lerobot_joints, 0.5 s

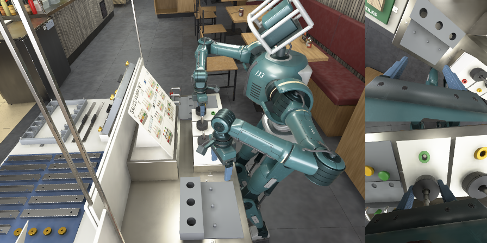R joints 95 31 -99 117 91 -83 -104, 367 -79 155, 0 0 -100, -17 99 0, 58. L joints 112 91 -96 121 -83 104 -129, 322 411 250, 0 1 -100, 35 -94 -1, 90. Torso joints 427. Base. Camera 418 992 913, 4 -79 -61, -100 0 -6
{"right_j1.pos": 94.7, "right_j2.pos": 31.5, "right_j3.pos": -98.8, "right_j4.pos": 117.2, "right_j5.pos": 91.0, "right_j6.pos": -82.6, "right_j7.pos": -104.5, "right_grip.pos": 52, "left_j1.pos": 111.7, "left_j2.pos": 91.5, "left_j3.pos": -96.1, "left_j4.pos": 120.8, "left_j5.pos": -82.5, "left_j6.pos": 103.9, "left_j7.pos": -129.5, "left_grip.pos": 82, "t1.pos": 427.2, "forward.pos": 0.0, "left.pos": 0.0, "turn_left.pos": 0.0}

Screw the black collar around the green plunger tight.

{"right_j1.pos": 95.5, "right_j2.pos": 31.7, "right_j3.pos": -99.4, "right_j4.pos": 117.5, "right_j5.pos": 91.3, "right_j6.pos": -81.9, "right_j7.pos": -42.6, "right_grip.pos": 43, "left_j1.pos": 111.9, "left_j2.pos": 91.3, "left_j3.pos": -95.9, "left_j4.pos": 120.7, "left_j5.pos": -82.3, "left_j6.pos": 104.2, "left_j7.pos": -129.4, "left_grip.pos": 82, "t1.pos": 425.5, "forward.pos": 0.1, "left.pos": 0.0, "turn_left.pos": 0.0}
